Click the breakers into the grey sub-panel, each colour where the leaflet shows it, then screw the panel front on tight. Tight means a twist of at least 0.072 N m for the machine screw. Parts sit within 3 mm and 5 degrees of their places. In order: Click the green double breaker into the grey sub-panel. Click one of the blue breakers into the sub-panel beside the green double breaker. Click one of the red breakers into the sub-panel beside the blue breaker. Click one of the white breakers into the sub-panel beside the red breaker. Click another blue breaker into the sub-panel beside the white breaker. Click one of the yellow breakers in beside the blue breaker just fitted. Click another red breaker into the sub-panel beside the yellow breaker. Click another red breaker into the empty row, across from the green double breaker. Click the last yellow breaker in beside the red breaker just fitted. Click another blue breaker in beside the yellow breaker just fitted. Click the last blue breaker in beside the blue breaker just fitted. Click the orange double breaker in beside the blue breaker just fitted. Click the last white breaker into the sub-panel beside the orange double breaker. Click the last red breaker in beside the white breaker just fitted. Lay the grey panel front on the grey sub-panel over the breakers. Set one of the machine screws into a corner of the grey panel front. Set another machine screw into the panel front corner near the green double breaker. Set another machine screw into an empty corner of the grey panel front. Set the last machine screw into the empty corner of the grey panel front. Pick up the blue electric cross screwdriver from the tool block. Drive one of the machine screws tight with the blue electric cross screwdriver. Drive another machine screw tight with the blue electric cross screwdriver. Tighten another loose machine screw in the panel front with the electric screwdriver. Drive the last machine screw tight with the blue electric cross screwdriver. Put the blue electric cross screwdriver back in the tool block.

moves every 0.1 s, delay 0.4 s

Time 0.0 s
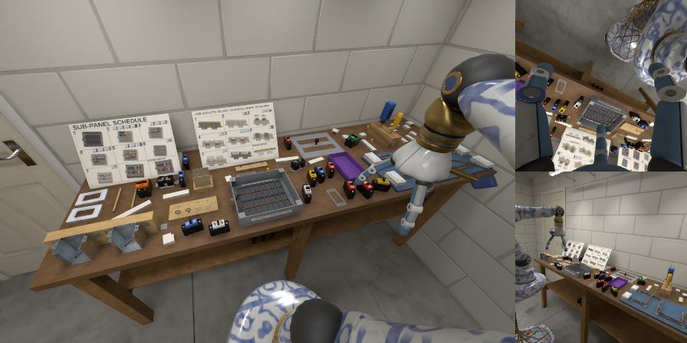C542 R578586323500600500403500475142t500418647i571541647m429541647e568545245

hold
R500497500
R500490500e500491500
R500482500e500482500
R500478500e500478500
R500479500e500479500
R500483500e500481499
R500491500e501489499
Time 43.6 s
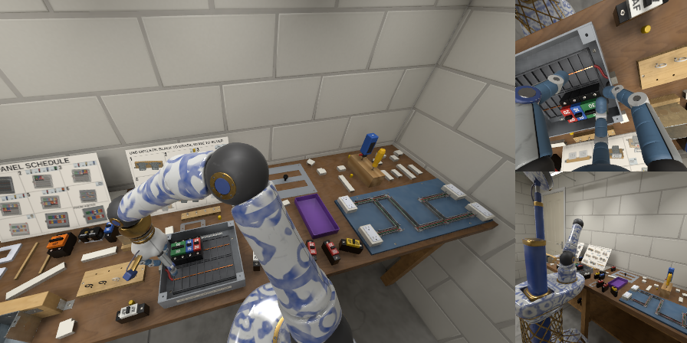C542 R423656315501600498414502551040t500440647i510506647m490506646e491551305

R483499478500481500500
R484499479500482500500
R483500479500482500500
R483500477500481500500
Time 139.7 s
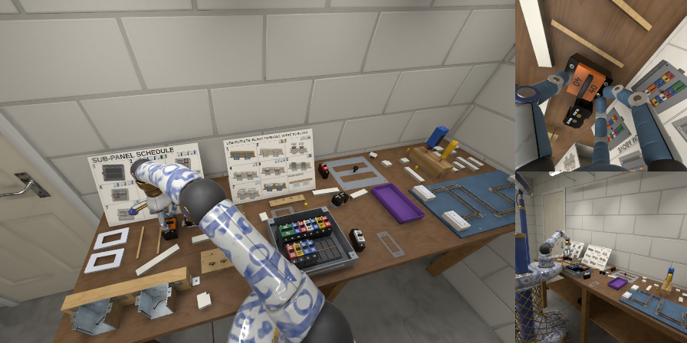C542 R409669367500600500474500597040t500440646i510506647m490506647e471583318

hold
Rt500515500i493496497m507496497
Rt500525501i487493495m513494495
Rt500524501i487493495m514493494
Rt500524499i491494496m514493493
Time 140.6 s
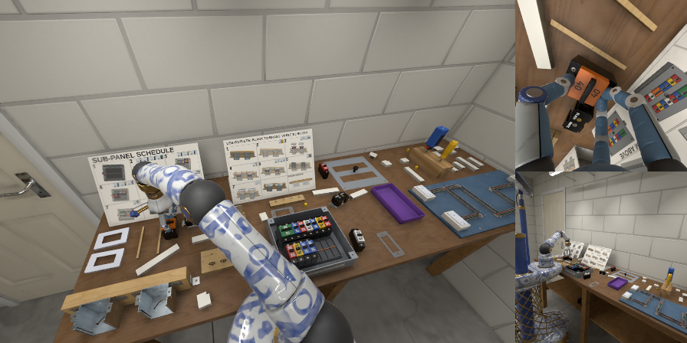C542 R409670367500600499474501597028t500451649i506506647m494506647e470584319

hold
hold
R501492501
R503479500
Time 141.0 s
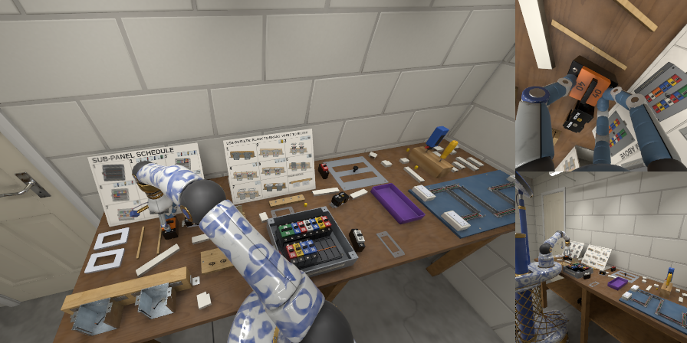C542 R409670366500600499474501597027t500452649i507506646m495506646e471584319

R509463498
R518454496
R531457494
R542464493
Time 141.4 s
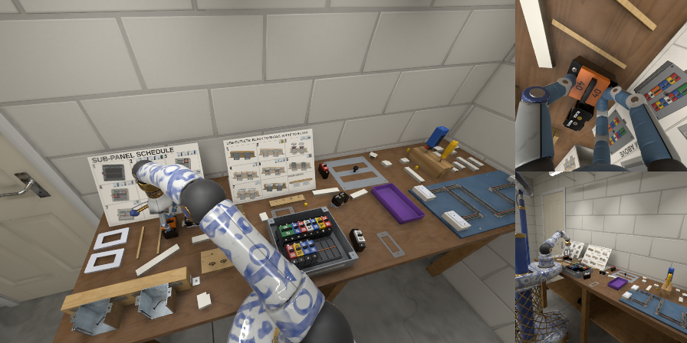C542 R410666366500600499474501597027t500451649i507505646m495506646e472581318

R549472491
R553480491
R555489492
R555494492
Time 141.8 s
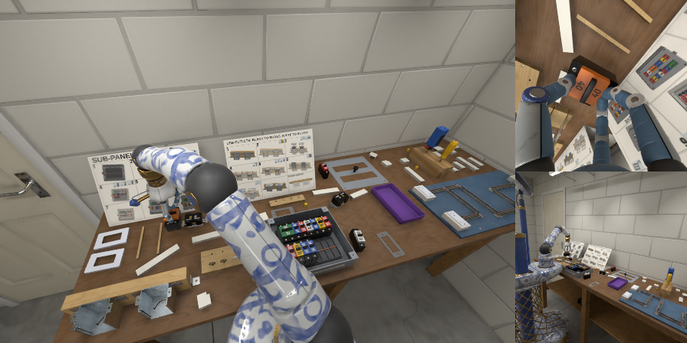C542 R422649364499600500474499597027t500451649i507505646m495505646e482563313

R555496492
R556497492
R557498492499501499500
R558498493
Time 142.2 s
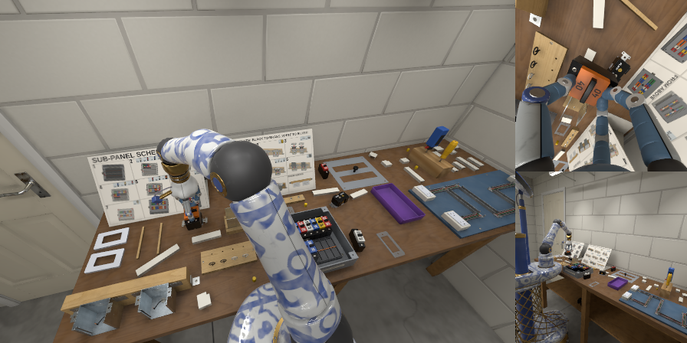C542 R445644361499600501474499597027t500451649i507505646m495505646e497549306

R557497492
R556497492
R555498492499500499500
R555500492
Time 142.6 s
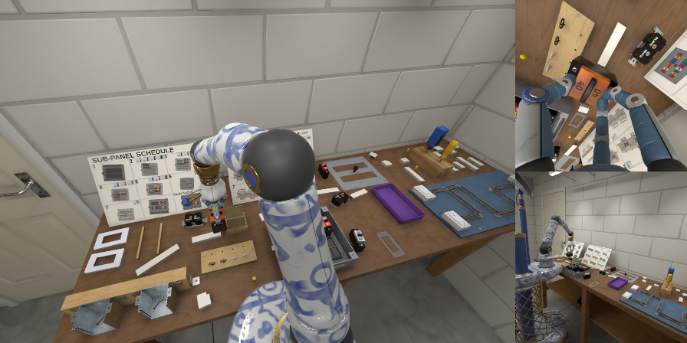C542 R469643357499600501475499597027t500451649i507505646m495505646e510540298

R556500492
R557498491
R557497490
R557497490
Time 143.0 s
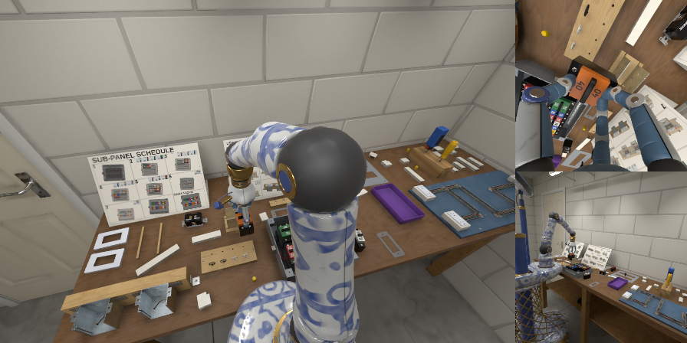C542 R493643354499600500475500597027t500451649i507505646m495505646e520536290

R556498491
R556499492
R557499492
R557499491
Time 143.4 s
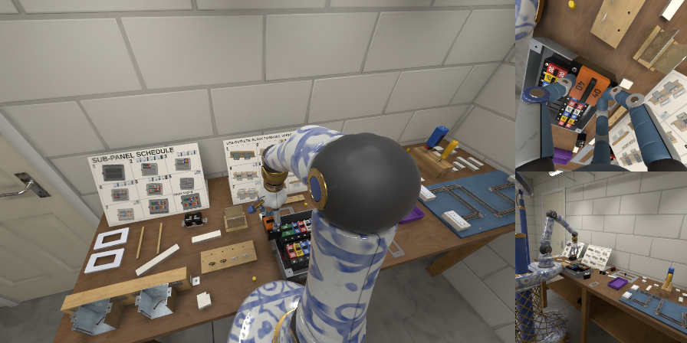C542 R517642349499600500475500597027t500451649i507505646m495505646e526534283

R555501491
R551503492499501499500
R538508494
R524512496
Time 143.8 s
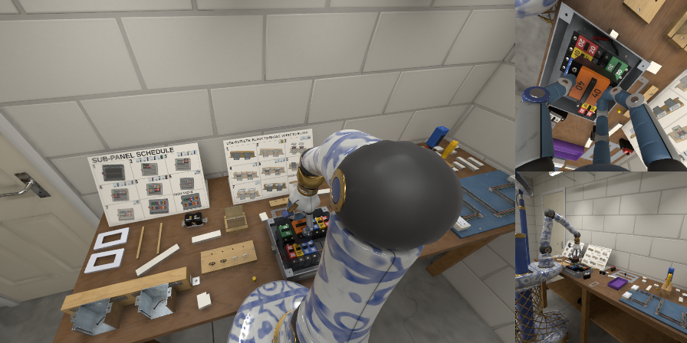C542 R541642346499600500474500597027t500451649i507505646m495505646e530533279

R512509499
hold
hold
hold
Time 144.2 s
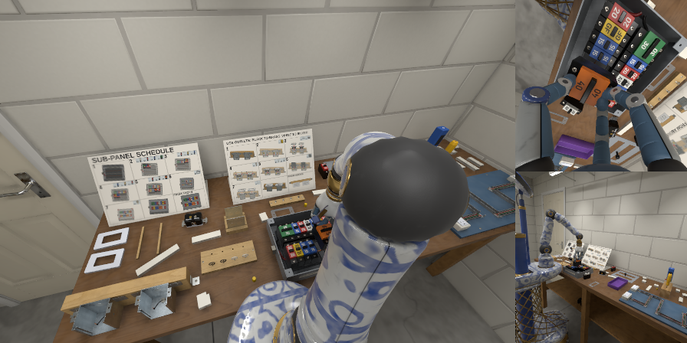C542 R557646343499600499475500597027t500451649i507505646m495505646e533534283

R498509499499500499500
R496521499498501499500
R496529500497501500500
R497531500497501500500
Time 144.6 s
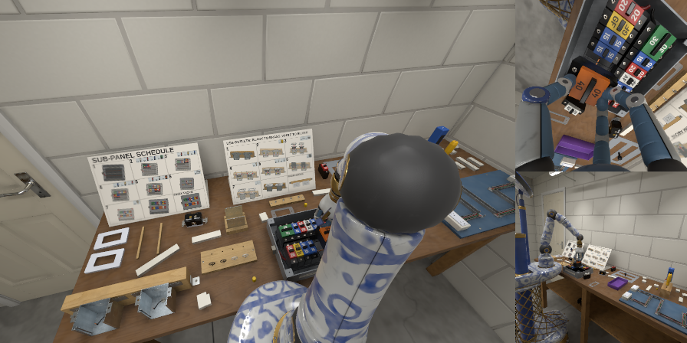C542 R558646343500600499475501597027t500451649i507505646m495505646e533534284

R496527500
R495520501
R496513501
R499509500
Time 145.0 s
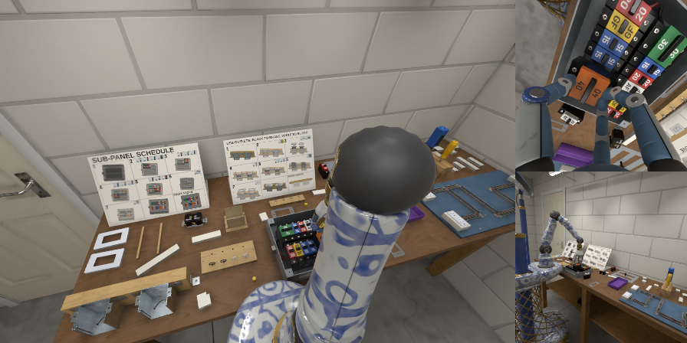C542 R557660342500600495477505597027t500451649i507505646m495505646e533537294

R500508500
R499507500
R499504499
Ri496495497m502495497
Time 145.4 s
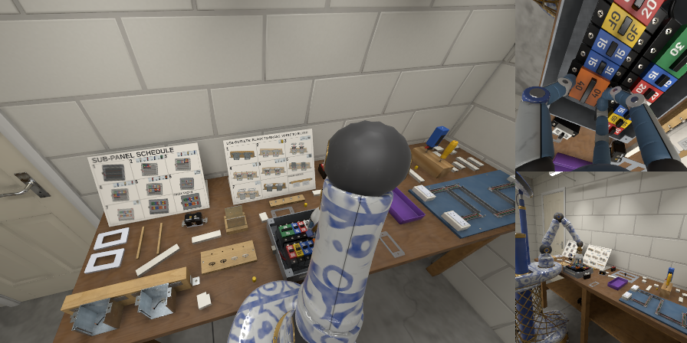C542 R555665343500600495477505597027t500451649i507505646m495505646e533539299

R499500501i494493495m503493495
R498497503i492490493m503490494
R498497505i490486491m506486492
Ri489483489m508483490
Ri489482488m510481489
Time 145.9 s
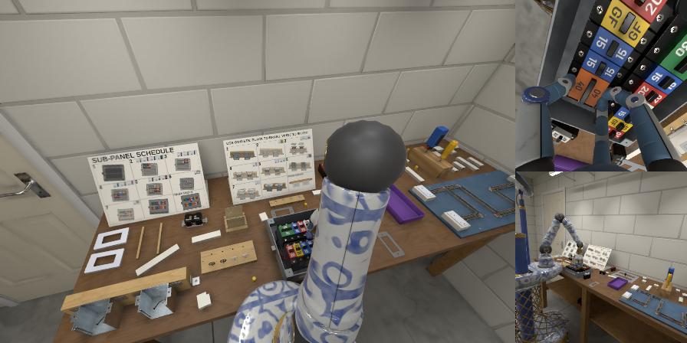C542 R555666343500600495476505597027t500452649i506506646m494506646e534539301

hold
Rt500503500i504503500m496503500
Rt500471495i507506500m492506500
Rt500470494i507507499
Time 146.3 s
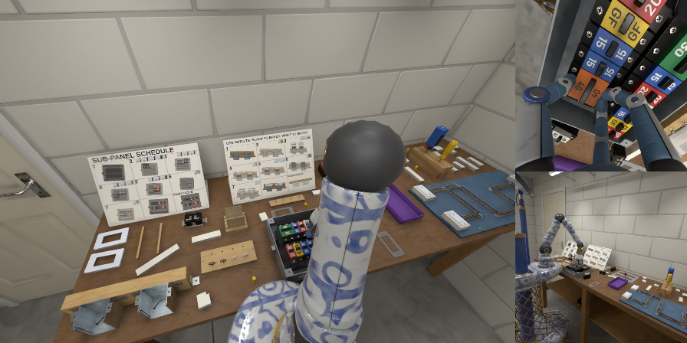C542 R555666343500600495476505597027t500450649i506504645m493505645e533539301

Rt500471493i506505501m494505500
Rt500499499i501500502m500500501
Rt500514503i498497502m503498502
Rt500518503m504497502
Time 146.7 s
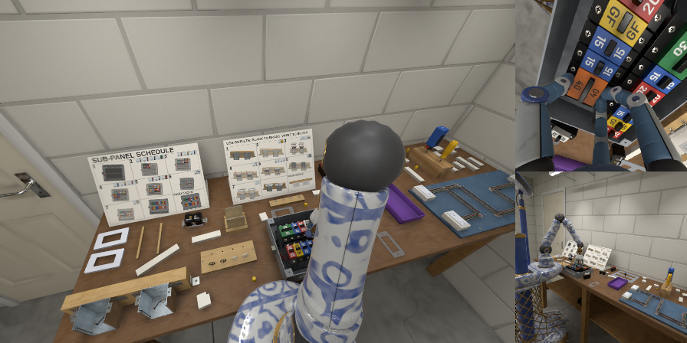C542 R555666344500600495476505597042t500436648i509507645m490507644e533539301

Rt500513501
Rt500507500
hold
Rt500502500i500499500m500499500
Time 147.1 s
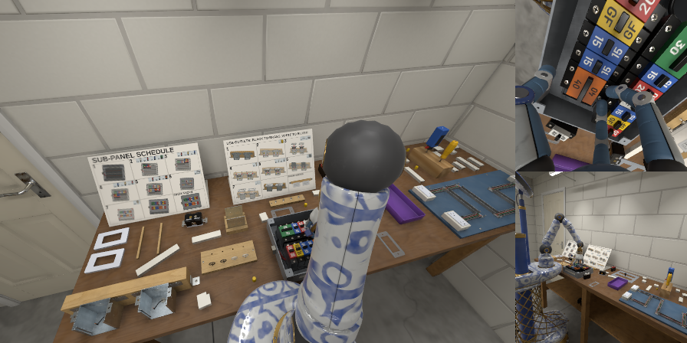C542 R555666344500600495477505597050t500430646i512508646m488508646e533539301

hold
hold
R508492502500501500500
R518486504501502500500
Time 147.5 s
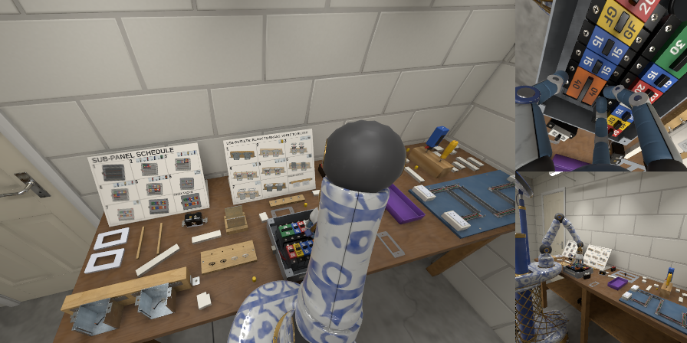C542 R555666344500600495477505597040t500440646i510506646m490506647e533539301

R532487507501504501500
R543493511501506500500
R549498512502508500500e514509517
R551500512502509500500
R550501512502509499500
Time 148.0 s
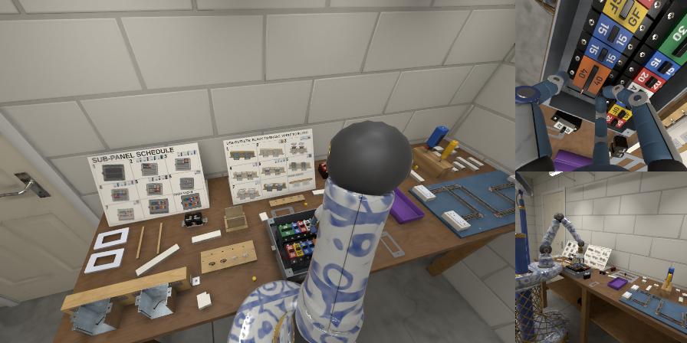C542 R563661346500600496480504598040t500440646i510506646m490506647e536539300

R547502512502508499500
R538501509502506499500
R526501506501504499500
R513500503
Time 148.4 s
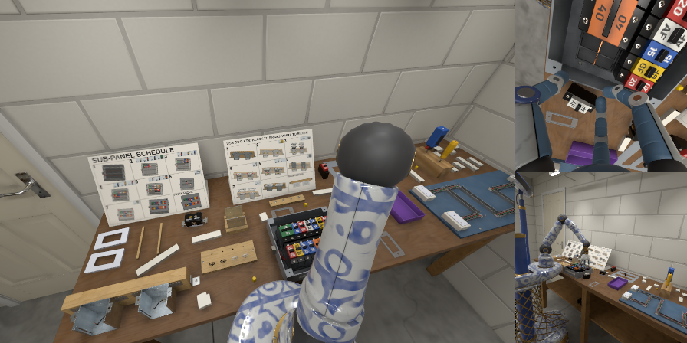C542 R584661351499600499492501600040t500440646i510506646m490506647e543544308

hold
hold
hold
hold
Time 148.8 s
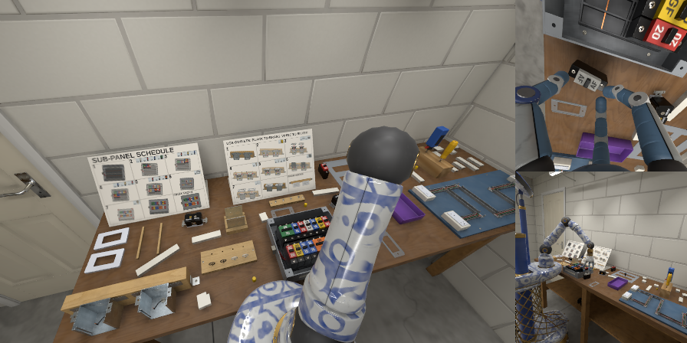C542 R596661354499600500499500600040t500440646i510506646m490506647e549548312

R500508501
R500515501500499500500
R501517500
R500515500
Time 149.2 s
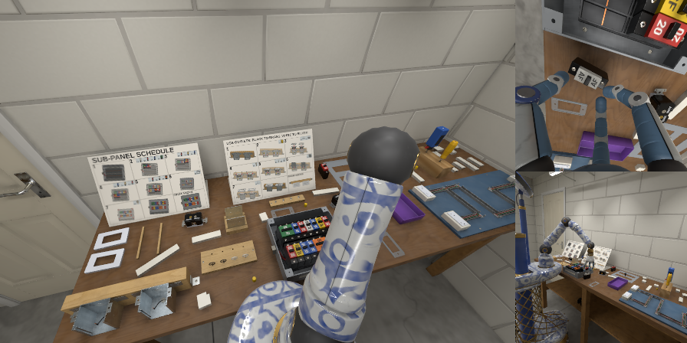C542 R596661354500600500499500600040t500440646i510506646m490506647e549548312

R500512500
R500508500
R500504500
hold
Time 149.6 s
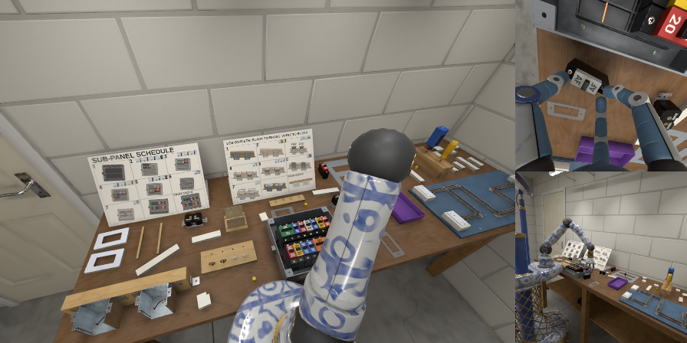C542 R596668355500600500498500600040t500440646i510506646m490506647e551551315

hold
Rt500525500i490495496m510495496
Rt500525501i487494496m513493495
Rt500525499i488494495m513493494
Rt500526497i488492494m513490492
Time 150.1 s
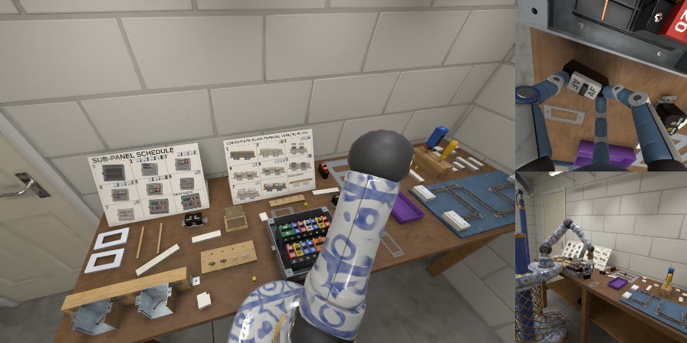C542 R596670355500600500498500600039t500440646i510506646m490505646e551551316

Rt500529495i487488490m515487489
Ri486485488m514485488
Ri487483488m513483488
hold
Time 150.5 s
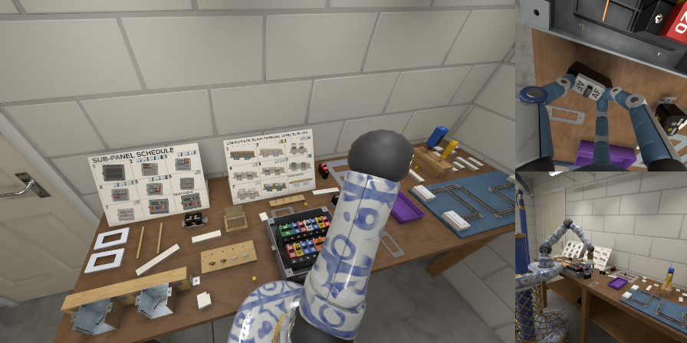C542 R596670355500600499498501600028t500452648i506506647m494506647e551551316

hold
R500492500
R498480500
R492466497501499500500
R484458494501497500500
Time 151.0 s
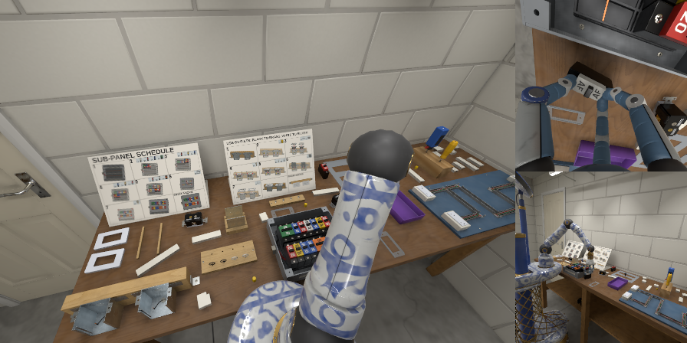C542 R596670355500600499498501600027t500452648i506506646m494506646e551552316

R473459490500493500500
R463466487499490500500
R455477485499488500500
R453487484499488501500
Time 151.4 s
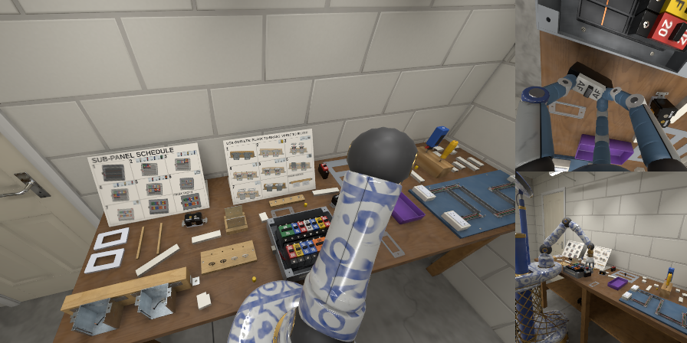C542 R594660354500600500497500600027t500452648i506506646m494506646e546545308

R461495487499491501500
R471499490499495501500
R484500495499497501500
hold
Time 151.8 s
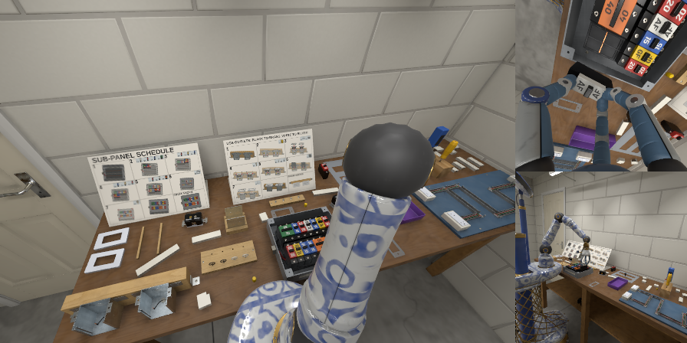C542 R577647348501600500482500598027t500452648i506506646m494506646e537537293

R500499500499500500500
hold
hold
R499510501
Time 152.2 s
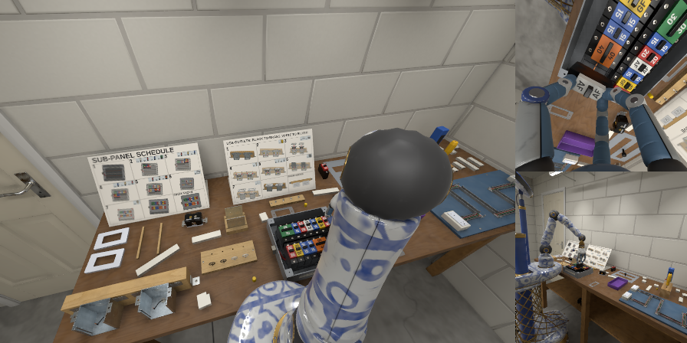C542 R567647345500600500475500597027t500452648i506506646m494506646e535535288

R498521501499500501500
R497529501
R496531501500499501500
R496527500500499501500
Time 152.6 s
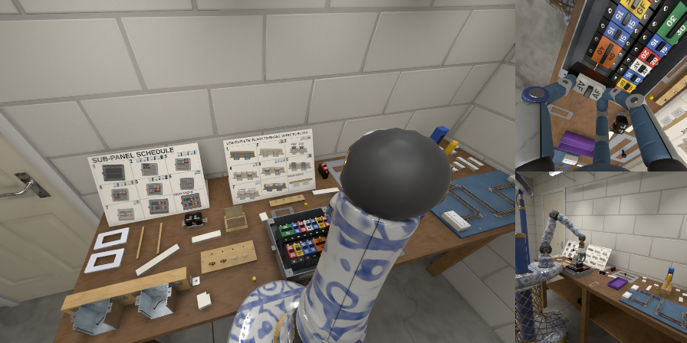C542 R567647345500600499475501597027t500452648i506506646m494506646e535535290

R496520500
R497513501
R498509500
R499509500
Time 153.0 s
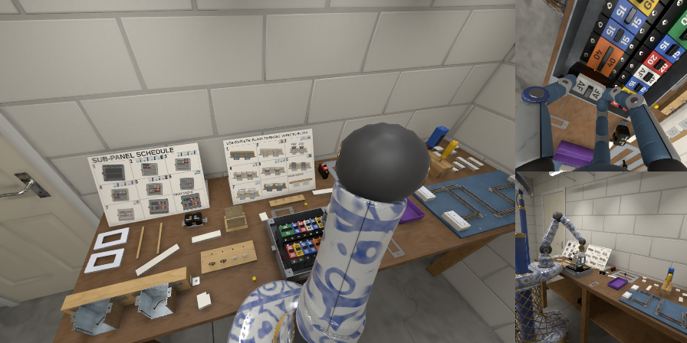C542 R566660345498600498474502597027t500452648i506506646m494506646e537539299

R500508500
R500505500
R499503501i498496498m502496498
R499500503i496493495m504493495
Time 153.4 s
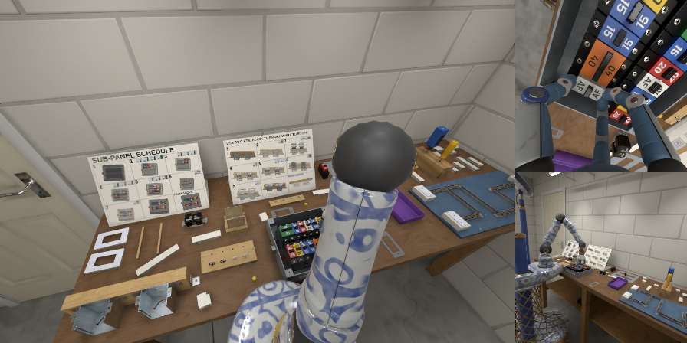C542 R565666345498600498474502597027t500452648i506506646m494506646e538541303

R499498505i495490493m506490493
R499497506i493486492m508486491
Ri491482490m510482489
R499497505i490481488m511481488
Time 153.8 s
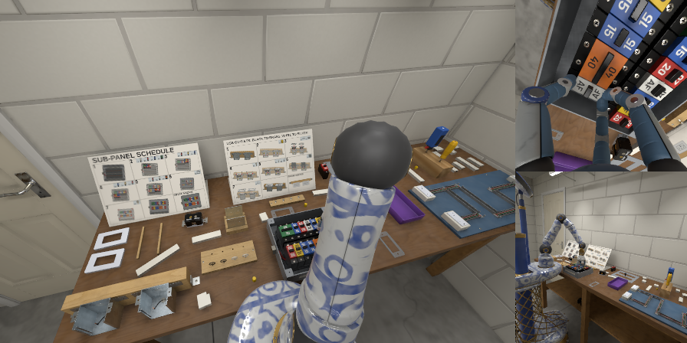C542 R565666345499600497474503597028t500452648i506507646m494507646e538541304

hold
Rt500505499i504503500m496503500
R499497503t500473496i507506500m493506500
Rt500471494i507507499m493507499
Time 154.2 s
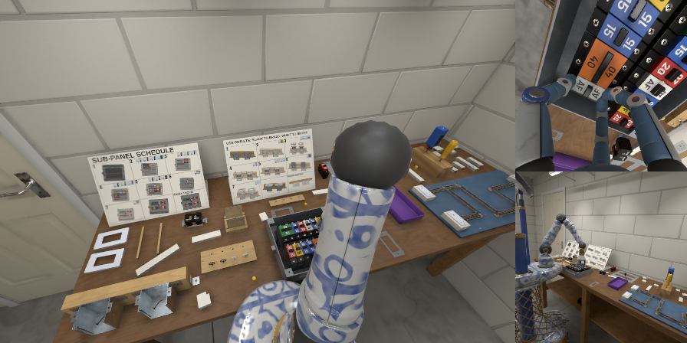C542 R565666346498600497474502597027t500451649i506505645m494505645e538541304

Rt500471493i506506500m494505500
Rt500498499i500500502m500500502
Rt500513503i498497502m502497502
Rt500518504
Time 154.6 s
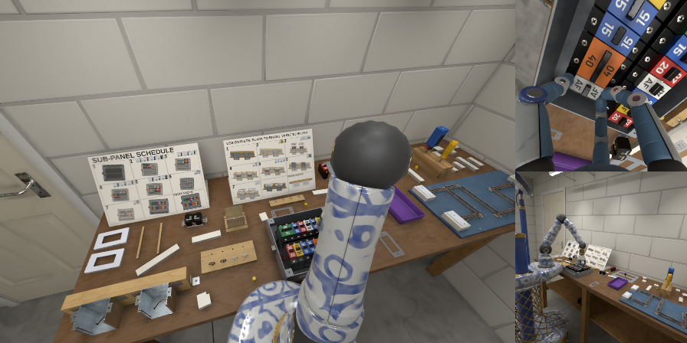C542 R565666347498600498474502597041t500438648i510506645m490506644e538541303

Rt500513502
Ri499498500
Rt500503500
R500500500
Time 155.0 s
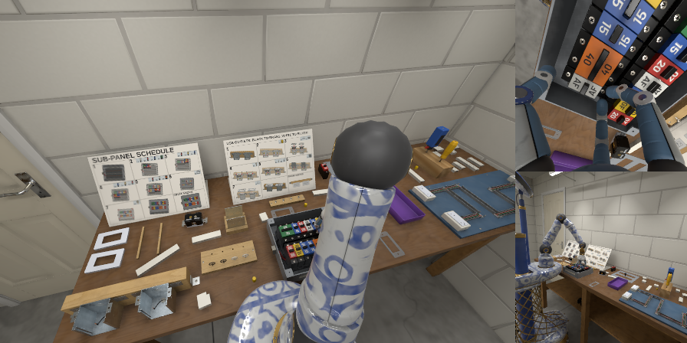C542 R564666347498600498474502597050t500430646i512508646m488508646e538541303

Rt500501500
hold
R499498500
R495489503
R488479507
R474477513500501500500
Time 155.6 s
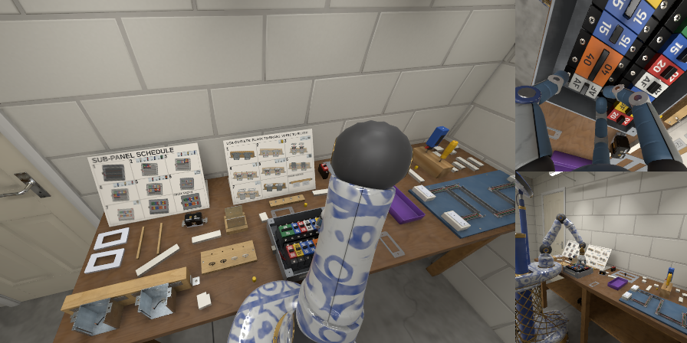C542 R564666347498600498474502597040t500440647i511506646m490506646e538541303

R460481519
R454488523500501501500
R452494525500501502500
R451497526500501502500
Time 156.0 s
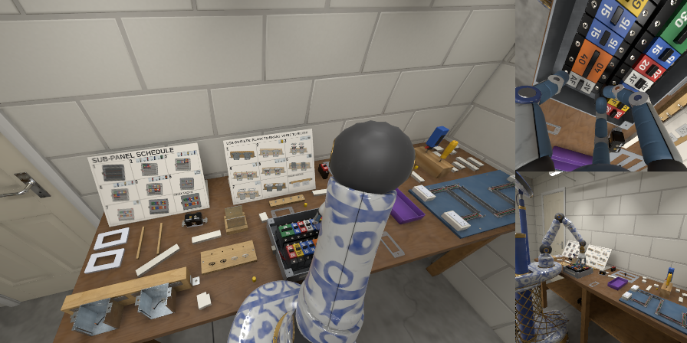C542 R558659350498600498475501597040t500440647i511506646m490506646e534539299

R450498526500501502500
R450499526500502502500
R450499526501502502500
R450499526501501502500
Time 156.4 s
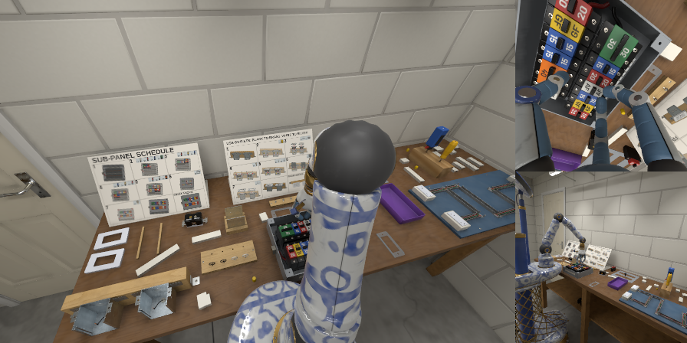C542 R538655360497600498476501597040t500440647i511506646m490506646e528539301

R450499525501501502500
R450499525500502502500
R449500525500502502500
R450501525501502502500
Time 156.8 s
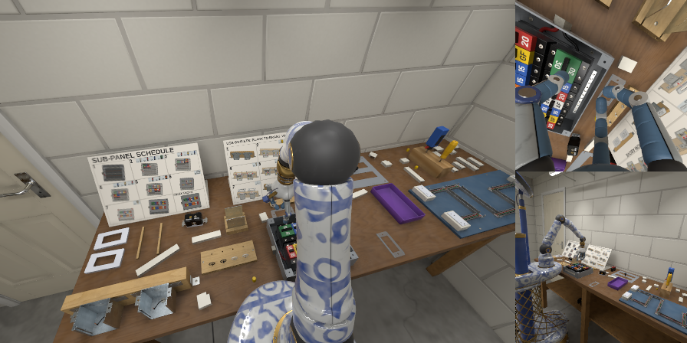C542 R516655371495600498479501598040t500440647i511506646m490506646e521543308

R450501524501501502500
R451499524501501502500
R451498525501501502500
R452498526501501502500
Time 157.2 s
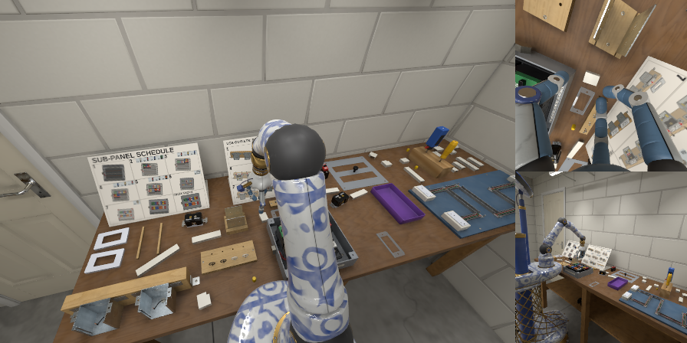C542 R494654382493600497481501598040t500440647i511506646m490506646e512549315

R455498525500501502500
R463499520
R474500514501501501500
R487500507
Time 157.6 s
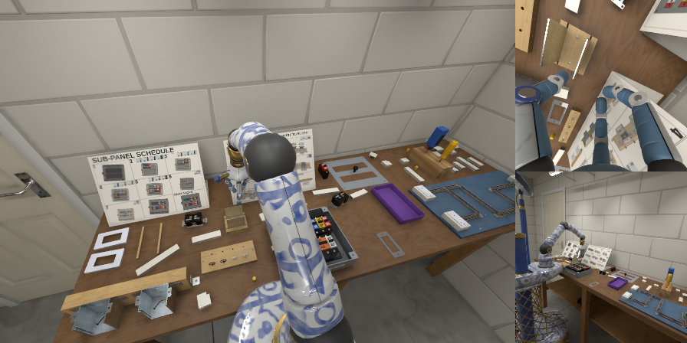C542 R473654393491600498483501599040t500440647i511506646m490506646e503559323

hold
hold
hold
hold
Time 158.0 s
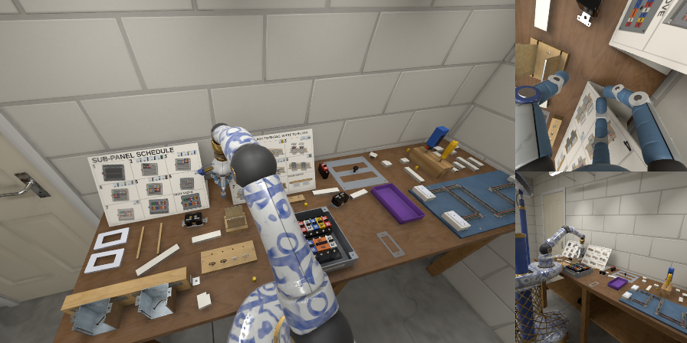C542 R461654399490600498484501599040t500440647i511506646m490506646e497568328

hold
B500497500
B499490500
B499482500
B498475500
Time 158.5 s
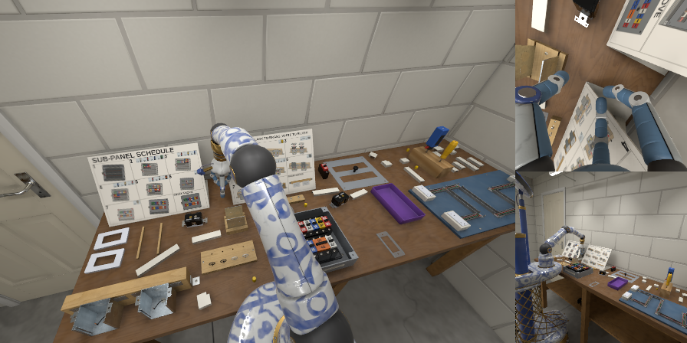C542 R461654399490599498484500599040t500440647i511506646m490506646e497567328

B498469499
B497463499
B497457500
B497451500
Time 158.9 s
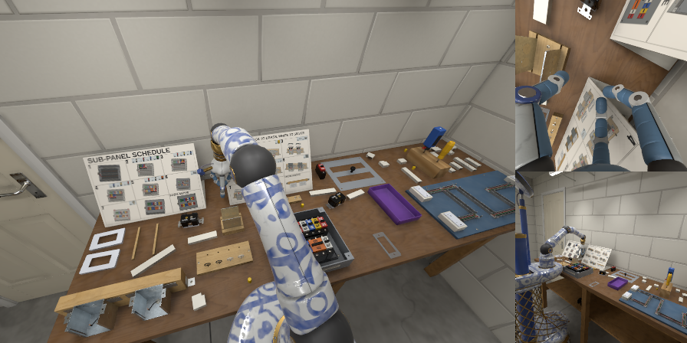C542 R461654399490599498484500599040t500440647i511506646m490506646e496567328

B496447499
B496444499
B496441499
B496440499
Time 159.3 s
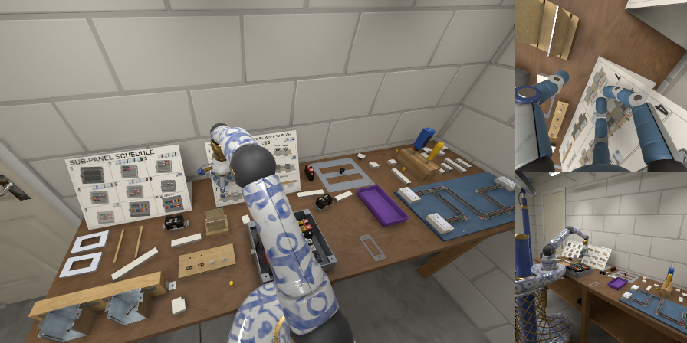C542 R461654399490599498484500599040t500440647i511506646m490506646e498567328

B496438499
B496439499
B495440500
B496443500
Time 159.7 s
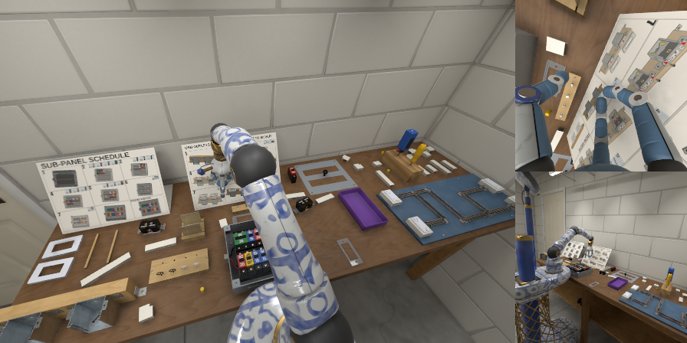C542 R461654399490599498484500599040t500440647i511506646m490506646e498567328

B496445499
B496449499
B497454499
B497459500
